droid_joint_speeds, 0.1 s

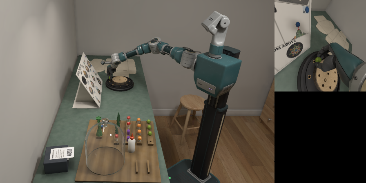R joints 98 98 -125 62 61 -58 89, 236 -811 74, 0 0 -100, -28 -96 0, 18, tips 15 30 124, 24 63 125, 6 63 126, -10 43 57, -21 41 52. Torso joints 717. Base. Camera 1236 729 965, -57 -67 -49, -78 62 6

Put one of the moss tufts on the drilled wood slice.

[-0.04, -0.10, -0.10, -0.12, 0.15, 0.03, -0.05, 0.97, 0.000, 0.000, 0.000, 0.000, 0.000, 0.000, 0.000, 0.000, 0.000, 0.000, 0.000, 0.000, 0.000, 0.000, 0.000, 0.000, 0.000, 0.000, 0.00]
